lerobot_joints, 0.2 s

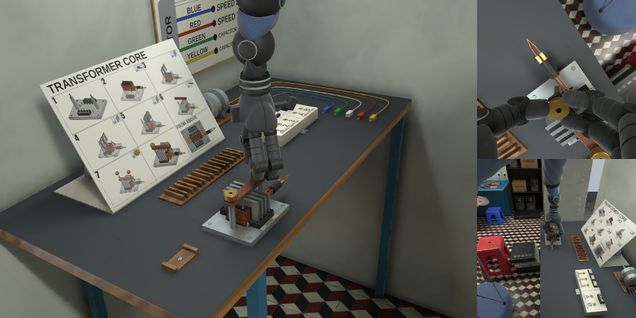R joints -11 123 -11 133 -51 10 54, 466 -536 902, 0 1 -100, 13 99 1, 13, tips 0 -19 158, 15 16 160, -15 17 160. Torso joints 620. Camera 833 262 1390, -34 -82 -46, -92 40 -5
{"j1.pos": -10.8, "j2.pos": 123.4, "j3.pos": -10.5, "j4.pos": 133.1, "j5.pos": -51.3, "j6.pos": 9.5, "j7.pos": 54.1, "grip.pos": 9, "thumb_x.pos": 0.0, "thumb_y.pos": -19.2, "thumb_z.pos": 158.5, "index_x.pos": 15.2, "index_y.pos": 16.4, "index_z.pos": 159.7, "middle_x.pos": -15.2, "middle_y.pos": 16.6, "middle_z.pos": 160.3, "t1.pos": 620.4}

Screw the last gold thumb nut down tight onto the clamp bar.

{"j1.pos": -10.5, "j2.pos": 122.2, "j3.pos": -9.6, "j4.pos": 133.2, "j5.pos": -53.2, "j6.pos": 9.2, "j7.pos": 79.1, "grip.pos": 0, "thumb_x.pos": 0.0, "thumb_y.pos": -14.1, "thumb_z.pos": 155.6, "index_x.pos": 15.2, "index_y.pos": 12.4, "index_z.pos": 157.8, "middle_x.pos": -15.2, "middle_y.pos": 11.7, "middle_z.pos": 157.8, "t1.pos": 620.7}
